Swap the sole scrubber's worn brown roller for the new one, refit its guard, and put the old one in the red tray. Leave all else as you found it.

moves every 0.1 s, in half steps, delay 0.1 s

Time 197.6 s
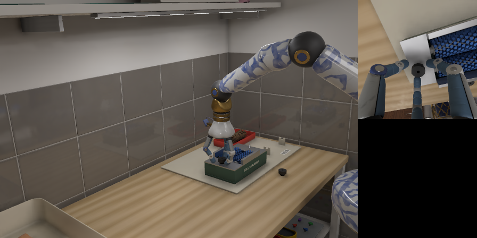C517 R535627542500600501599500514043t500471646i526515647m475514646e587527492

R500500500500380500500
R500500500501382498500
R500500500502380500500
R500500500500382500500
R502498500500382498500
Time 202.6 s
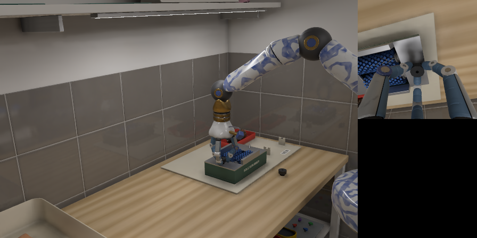C517 R535627543500600500401500512023t500480646i517509646m483510646e598525509

R500498498498620500500
R498498499498618500500
R498498499500618502500
R498498499500620502500
R498498499500620502500i484493493
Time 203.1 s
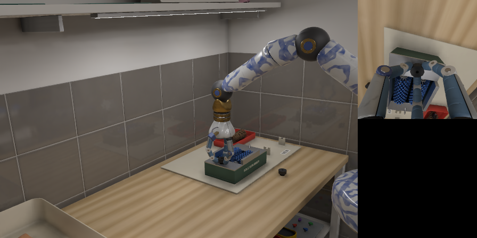C517 R535627543500600500457500590023t500480646i517510646m483510646e594525503

R498498499498620500500
R498498499498620500500
R498498499500618502500t500511495i484491492
R498498499500620502500
R500498498500620500500
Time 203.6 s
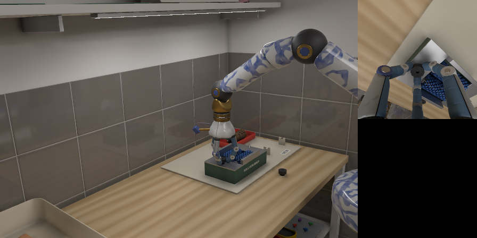C517 R535627542500600500562500578024t500481646i516511647m482510646e590526496

R500498500498620500500
R500498500498620500500
R500498500500622500500
R500498498500620500500
R500498498500610502500
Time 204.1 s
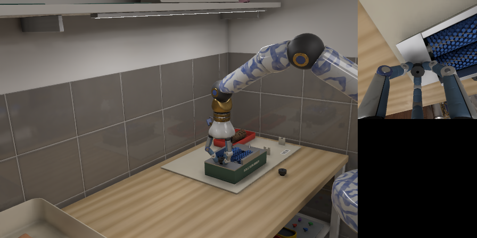C517 R535627543500600500598500478024t500481646i517511647m483511646e585528489

R500498498500568500500
R500498498500526500500
hold
hold
Rt500508496i487494493m511493494
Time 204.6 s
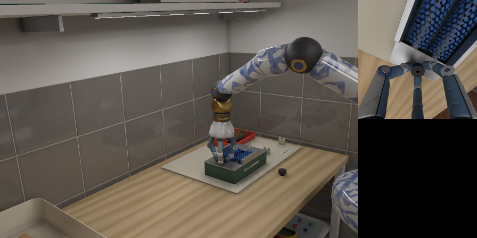C517 R535627543500600501572501431024t500481646i518510647m483511646e583530486

R500498500500496500500t500503499i495498498m504498498
R500498500500494500500t500499500i501500500m499500500
R500498500498492500500t500499500i501500500m499500500
R500500500498488500500t500498500i501500500m499501500
R500500500500478500500t500498500i501501500m498501500
R502500500502442500500t500494500i505503499m495503500
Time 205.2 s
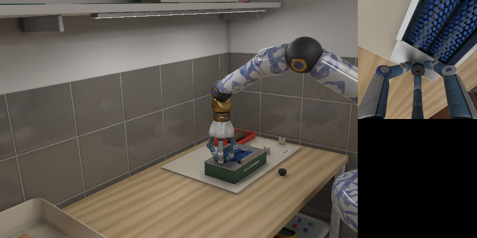C517 R535627542500600500576500435028t500479646i520511647m482511647e583530486

R502500500501404498500t500492500i508504499m493503500
R500500500501384498500i506503499
R500500500500382500500i503501500
R500498500500382500500
R500500502502382500500
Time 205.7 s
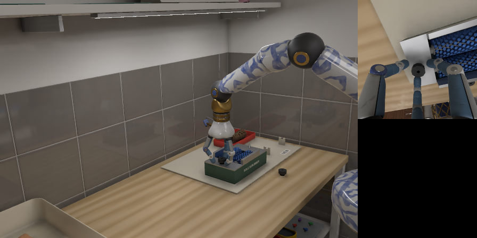C517 R535627542500600500599500514044t500471646i527515646m475515646e586527491

R500500500502382500500i499500500
R502500500500382498500
R502498500500380498500
R500498502500382500500
R500500500500382500500
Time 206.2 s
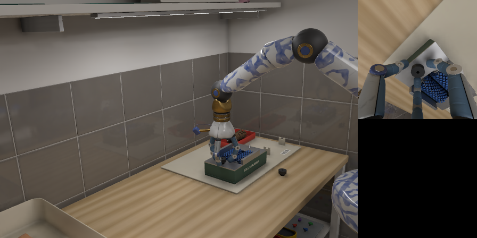C517 R535627542500600500521500598044t500471646i526515647m475515647e592525500

R500500500502382500500
R500500500502380500500
R500500500500382498500
R500500500500382498500
R500500500500382500500
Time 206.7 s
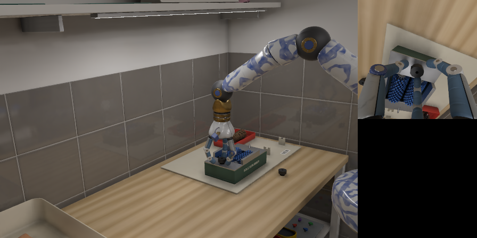C517 R535627542500600500429500571044t500471646i526515647m474515647e596525505

R502498500502380500500
R502500501502380500500
R500500500502382500500
R500500500500382500500e518510533
R500500500500382498500
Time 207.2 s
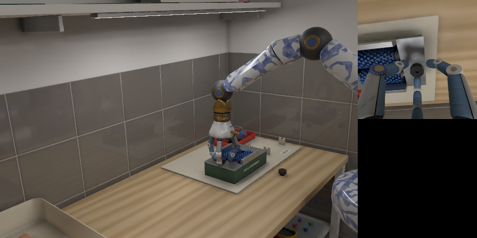C517 R535627542500600501405500468044t500471646i526515647m474515647e600525512

R500500502501380498500
R500500500502382500500
R502500500500382500500
R502500500500380500500
R500498500502380500500
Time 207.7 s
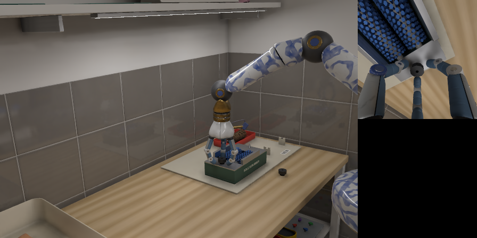C517 R535627542500600500498500400044t500471646i526515647m474515647e605529521

R500500498502382500500
R500500500500382500500
R500500502500380500500
R502500500502390500500
R500500498500432500500
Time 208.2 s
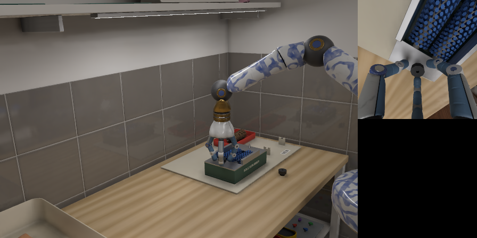C517 R535627543500600500583500445044t500471646i526515647m474515647e608533527

R500500500500476500500
R500500500500496500500
hold
Rt500502500i498498500m502499500
Rt500507500i493496500m507496500
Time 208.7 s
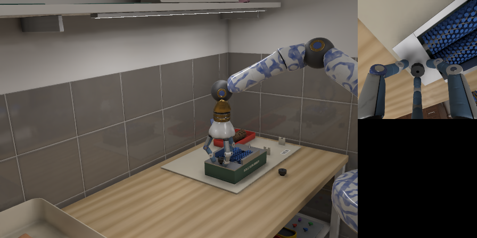C517 R535627542500600500596500472043t500471646i526515647m475515647e609534528

R500498500500502500500t500511500i490494500m510494500
R500498500500504500500t500504501i497499500m502499500
R500500500500506500500t500504499i494496498m506496498
R500500500500510500500t500507497i490494495m509495495
R500500500500522500500t500505498i492496497m507496497
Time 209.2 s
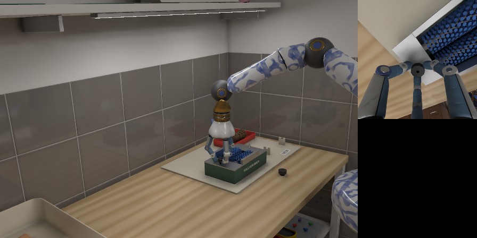C517 R535627542500600500595500468026t500479646i519510646m483510646e609534528

R500500500500556500500t500504498i492496497
R500498500500592500500t500505498i491496496m507495497e495488487
R500498500499610502500t500507497i489495495m508495496
R500498500499614502500t500508496i487494494m510493495
R500498498500616500500t500509496i486494493m511493494
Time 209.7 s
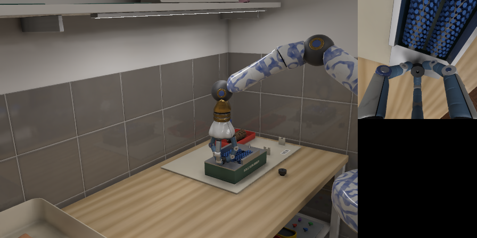C517 R535627543499600500552500415025t500480646i519509646m484510645e608532525

R500498498500616500500t500510495i484493492m513492493
R500498500498612500500
R500498500498614500500
R500498498498614500500i485494493
R500498498500616500500
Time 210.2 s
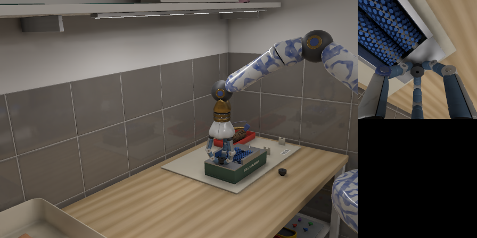C517 R535628543500600500451500413024t500480645i518509646m484509645e604528519

R500498498500614500500
R500498498498614500500
R500498498499614502500
R500498498498614500500
R500498498498614500500
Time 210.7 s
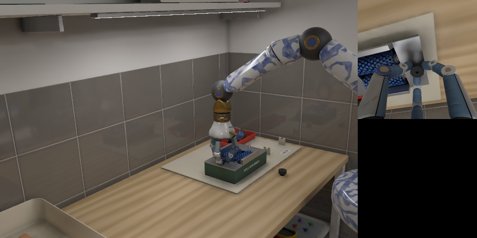C517 R535628543500600500401500512024t500480645i517509646m483509645e599525510

R500498498500614500500
R500498498500614500500
R500498498499612502500
R500498498499614502500
R500498498498616500500t500510496i486495493m514492492
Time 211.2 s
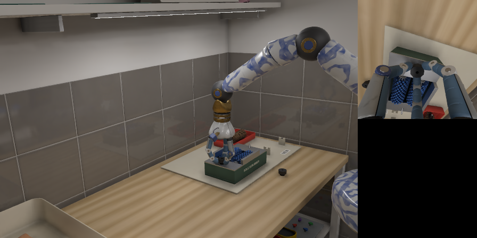C517 R535628543500600500462500592024t500480645i517509646m483509645e594525503

R498498499498614500500
R500498500500614500500
R500498500500616500500
R500498500500616502500
R500498500500612502500
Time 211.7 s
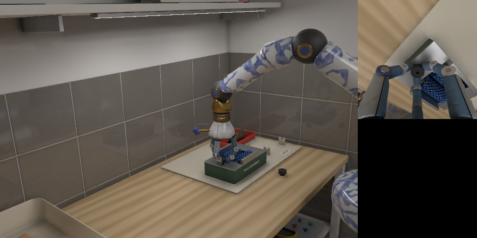C517 R535628543500600500555500584024t500481645i517510646m482510645e590526498

R500498498498612500500
R500498498498614500500t500506497i488495494m512491493
R500498498500616500500t500507497i486494493m513490493
R500498498500616500500t500508496i484494492m514489492
R500498498500610502500
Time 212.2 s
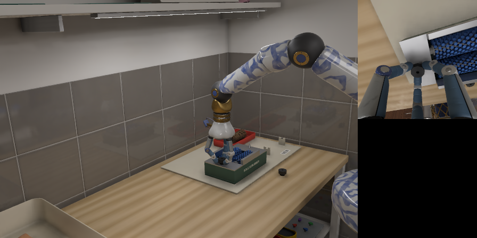C517 R535628543500600500600500493024t500481645i518509646m484510645e586528491

R500498498500594502500i483496492
R500498498498576500500
R502500500498568499500t500508497i481499492m511486492e476526471
R500500498500550500500e472532460
R498498499i482500493m508484493
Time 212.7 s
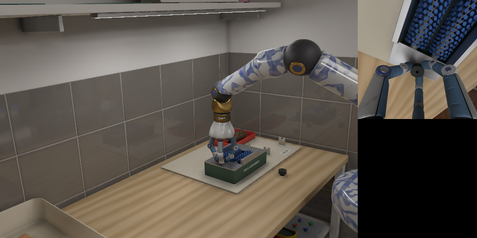C517 R535628542500600500565500424023t500480645i518509645m487513645e580533482

R500498500500506500500
Rt500510496i483498493m506483493
Rt500509496i485495493m507485493
Rt500505498i492498497m504494497
Rt500500499i500499500m500501500
Rt500499500i501500500m499501500
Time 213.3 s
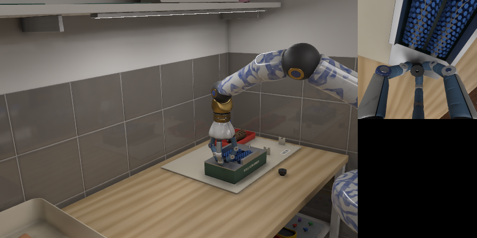C517 R535628542500600500563500422024t500479646i518510646m487513645e580534481

Rt500498500i501501500m498500500
Rt500498500i501501499m498500500
Rt500497500i502502499m497501500e495506497
R504486501t500494501i505504500m491502501
R513466501t500494501m491501501
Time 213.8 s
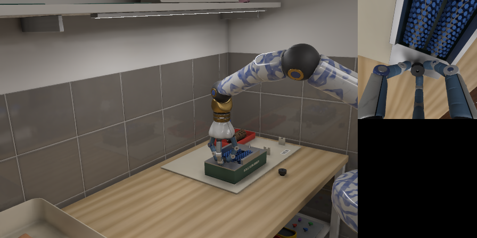C517 R535626542500600500563500422033t500475646i521512645m483515645e580534481

R536458504500480500500i504503501m492500501
R562466508500450500500
R578480508500424498500t500499500
R582488509501402498500m498500500
R580494507501392498500i501500500
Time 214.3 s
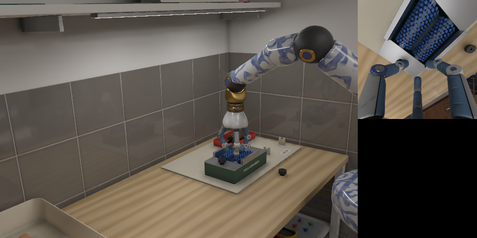C517 R549619544499600500589500454043t500471647i525515646m475515646e587523481

R580494509501388498500
R580494509501390498500
R580494509501388498500
R580494507500388498500
R580496507500390498500
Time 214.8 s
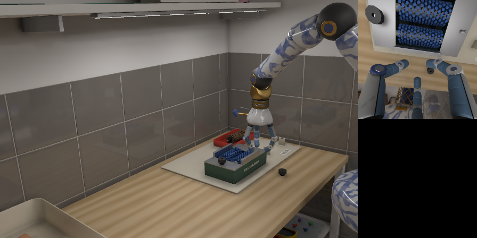C517 R573618546499600500578500562044t500470647i526515646m474515646e607507489

R578504508501390498500
R576514508501388498500
R561532506501392496500
R540552505500394498500
R519558503500408498500
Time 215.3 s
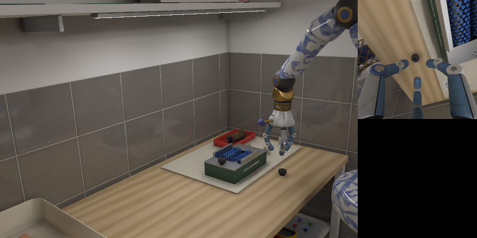C517 R589623547500600501497499600044t500470647i526515646m474515646e617503494

R507548502500430498500
R502530500500456500500
R500512500
R500502500
R500500500502500500500
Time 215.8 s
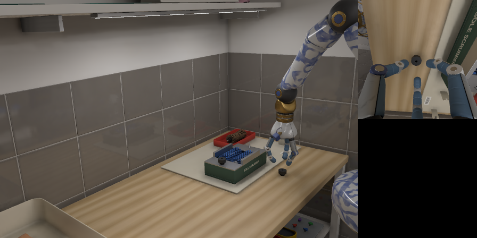C517 R591632547500600500454500589044t500470647i526515646m474515646e617507502

hold
R500498500500500500500
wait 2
R500502500
R500518500
R501536498
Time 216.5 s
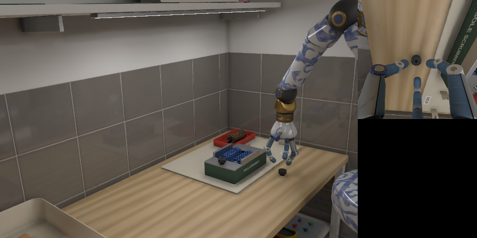C517 R591632547500600500454500589044t500470647i526515646m474515646e616507503

R501544498
R502540500
R502530500
R501518498
R500508498
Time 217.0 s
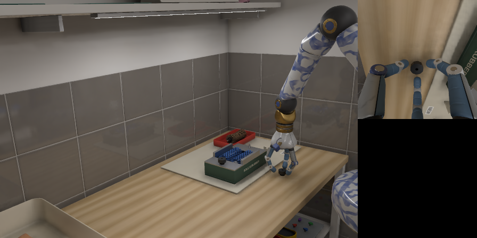C517 R591642547500600500454500589044t500470647i526515646m474515646e613512507

hold
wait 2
Rt500505500i496498500m504498500
Rt500511500i491495500m509495500
Rt500512500i490494500m509494500
Rt500505500i494497500m508495500
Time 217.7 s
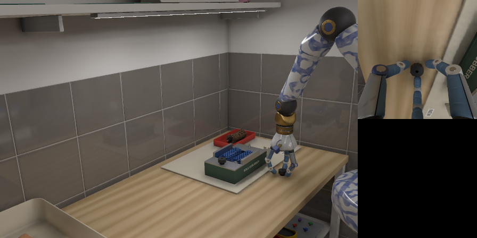C517 R591643547500600500454500589032t500478647i521512647m479512646e613512507

R500500500500498500500t500501500i496498500m501499500
Rt500505497i495497497m505497497
Rt500511495i489493494m511494494
R500496500t500514493i484491491m516491491
R500476500t500513494
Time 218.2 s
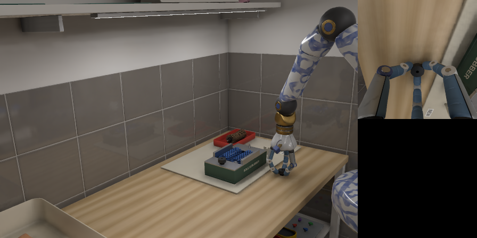C517 R591643547500600500453500588025t500481646i518510646m482510646e613512508

R500454500500496500500
R500440500500466500500t500512495
R500434500500432500500m515491493
R500434502500408498500
R499434502501398498500
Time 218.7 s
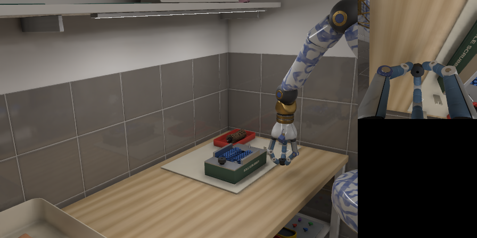C517 R591629547499600500426499567024t500482646i517510646m482510646e622504502

R492440510501396498500
R484444520500392498500
R475460533500392498500e508502515
R467476543500394500500e496514528
R462490546500394500500i486490492
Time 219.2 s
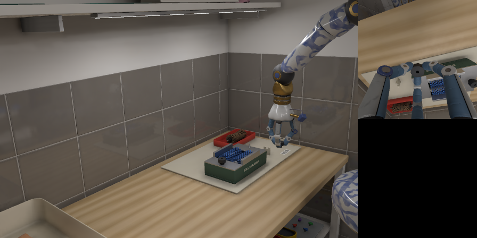C517 R587615552500600500403500475024t500482646i517510646m482510646e627503503

R462500548502396500500
R461502551502394500500
R461504551502394500500
R461504551502392500500
R461504551502394500500
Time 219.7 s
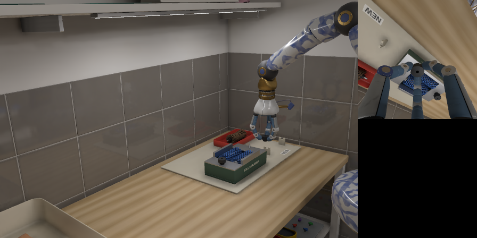C517 R578615565500600500459500409024t500481646i517510646m483510646e626510514

R464502548502398500500
R465502543500406502500
R474502535500424502500
R481502525502446501500
R490500511502472500500m514490492
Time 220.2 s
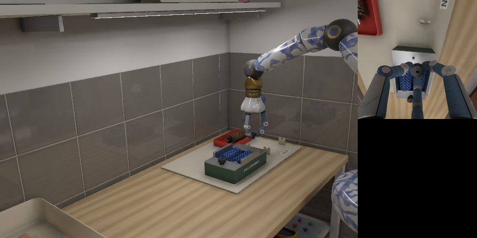C517 R568616578500600500549499413024t500481646i517510646m483510646e624523528

R497500503
hold
R500500500500500502500
hold
hold
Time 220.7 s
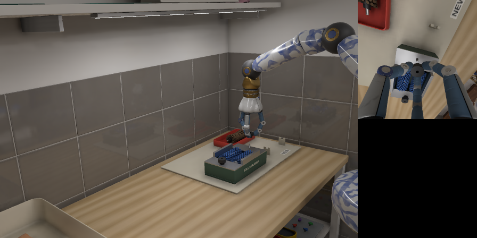C517 R567616578500600500556500417024t500481646i517510646m482510646e624523528

hold
R500512500500494500500
R498526500500488500500
R498530500500486498500
R500522498500488500500
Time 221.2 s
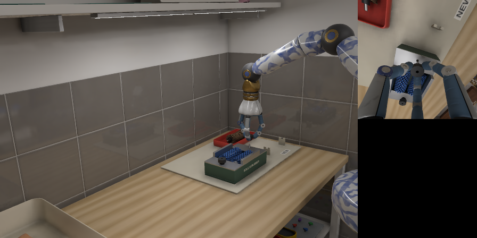C517 R567620579500600500562500421024t500481646i517510646m482510646e623525530

R500516498500492500500
R500512500
R498508500
R500504500
R500502500
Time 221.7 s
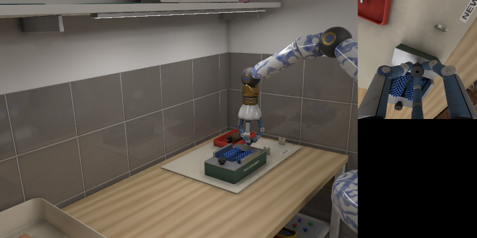C517 R567623578500600500565500424024t500481646i517510646m482510646e623527530

R498500499
hold
R501500498
hold
R504500499
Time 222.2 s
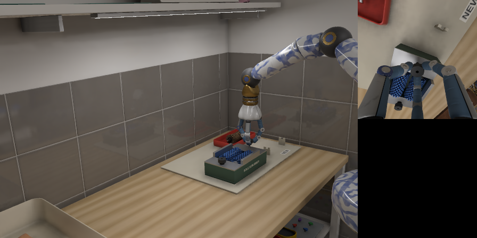C517 R567623578500600500564500424024t500481646i517510646m483510646e623527530

R502502501
R503500503
R501500504
R499500502
R496500501
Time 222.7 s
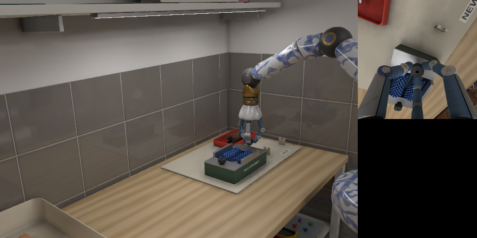C517 R567624579500600500564500424024t500481646i517510646m482510646e623527531

R496500501
R496500499t500513494i486491493m513489492
R498502499
R500502498
R500504500
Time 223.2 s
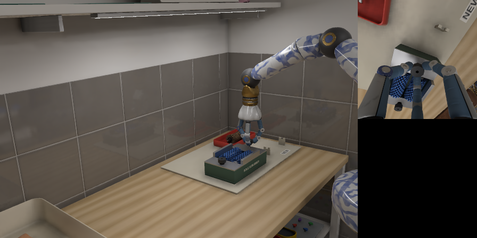C517 R567624578500600500564500423024t500481646i517510646m482510646e623527531

R500502500
hold
hold
R500504500
R500508500
R500510500
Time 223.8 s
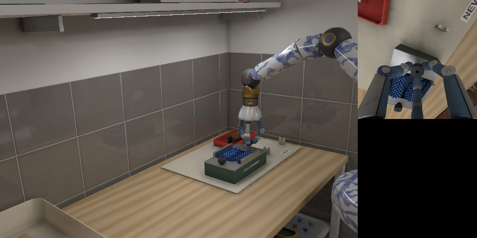C517 R567625578500600500564500424024t500481646i517510646m482510646e623527531

R500510500500502500500
R500506500500516500500
R498502500500536500500
R498502500500570500500
R498502500500600502500
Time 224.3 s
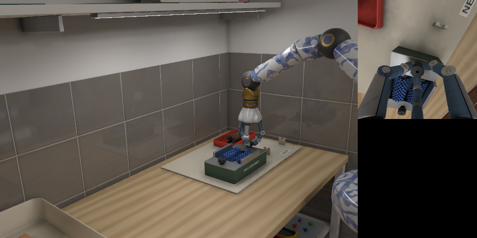C517 R567626578500600500554500416024t500481646i517510646m482510646e622528531

R498502500500614502500
R498502500498620500500
R498502500498618500500
R498502500500618500500
R498502500500618500500
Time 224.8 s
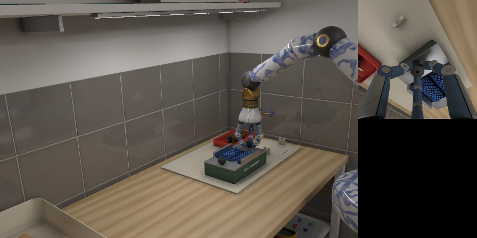C517 R567626578500600500448500415023t500481646i518509646m483510645e615525525

R498502500499620502500
R498502500499620502500e470498479
R498502500500618500500
R498502500500620500500
R500502502500618502500
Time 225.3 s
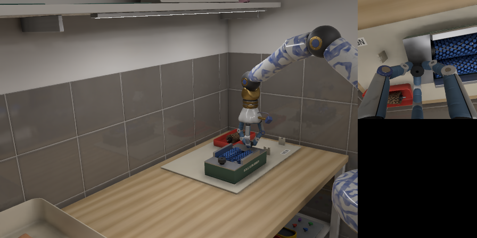C517 R567626578500600500400500497023t500481646i518509646m483510645e609525521

R500502502500618502500
R498502500498618500500
R498502500498618500500
R500502500500618502500
R500502500500616502500
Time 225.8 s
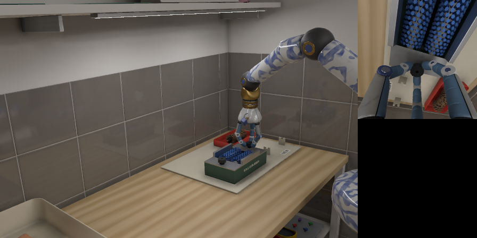C517 R567626578500600499461501592023t500481646i517509646m482509645e602526515

R500502500500618500500
R500502500500618500500
R500502500500618502500i487491493m512490493
R500502500500618502500
R500502500500618500500e471520480
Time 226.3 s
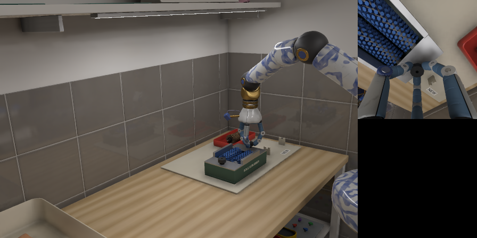C517 R567627578500600500555500583024t500481646i517509646m482509645e597528512

R498502500498616500500
R498502500500618500500
R500502498500620500500
R500502498500620502500
R498502499500618502500
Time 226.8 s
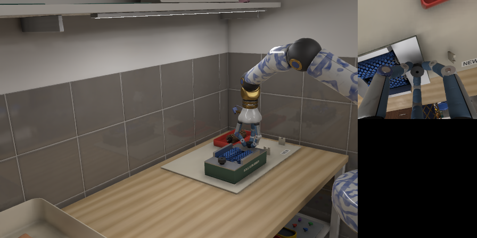C517 R567626578500600500599500489024t500481646i517509646m482510645e590533507

R498502499498618500500
R498502500498618500500
R498502500500610500500e476526485
R498502499500570500500
hold
